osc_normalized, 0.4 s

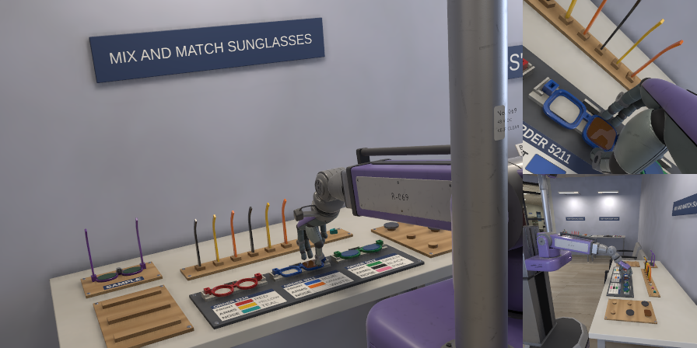R 653 16 34, -1 -2 -100, 100 2 -1, 39, tips 15 20 122, 24 75 123, 6 74 123, -8 30 73, -17 31 65. Base. Camera -443 560 534, 91 -36 -22, -39 -92 -10

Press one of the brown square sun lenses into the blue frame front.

[-0.114, 0.037, 0.016, 0.009, 0.056, 0.000, 0.16, 0.000, 0.000, 0.000, 0.000, 0.000, 0.000, 0.000, 0.000, 0.000, -0.007, 0.008, 0.031, -0.002, 0.006, 0.013, 0.000, 0.000, 0.000]
